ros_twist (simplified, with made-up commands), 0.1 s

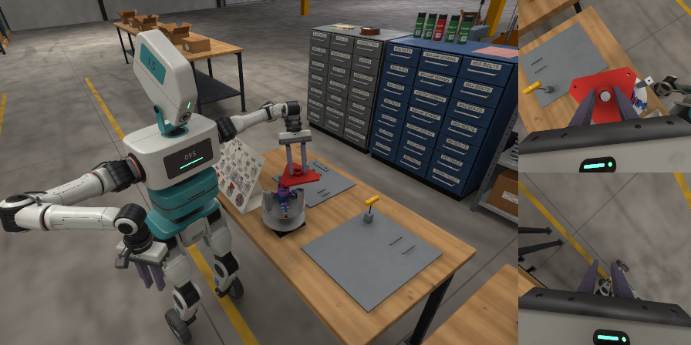R 400 -328 1028, 0 0 -100, -86 -50 0, 30. L 364 367 1070, 35 -24 -90, -58 -81 -1, 45. Base. Camera 1042 -475 1789, -61 56 -56, 70 72 -5

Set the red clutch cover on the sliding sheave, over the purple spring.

right_twist: {linear: {x: 0.000, y: 0.000, z: 0.000}, angular: {x: 0.00, y: 0.00, z: 0.00}}
right_gripper: {position: 0.030}
left_twist: {linear: {x: -0.098, y: -0.123, z: -0.040}, angular: {x: 0.02, y: 0.02, z: -0.48}}
left_gripper: {position: 0.032}
cmd_vel: {linear: {x: 0.000, y: 0.000}, angular: {z: 0.00}}
